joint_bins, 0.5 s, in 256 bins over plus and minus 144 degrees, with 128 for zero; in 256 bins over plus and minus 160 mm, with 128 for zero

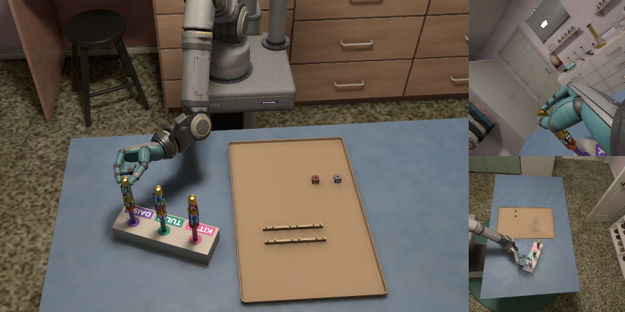R joints 22 36 9 107 40 -61 61, 604 -244 1017, 98 -21 -3, -21 -98 1, 3, tips 11 28 104, 13 51 105, 5 36 55. Torso joints 514. Base. Camera 1371 -81 1852, -70 5 -71, 8 100 0

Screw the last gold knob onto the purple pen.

124 135 129 115 142 118 119 2 128 127 129 128 129 128 128 128 127 128 128 128 128
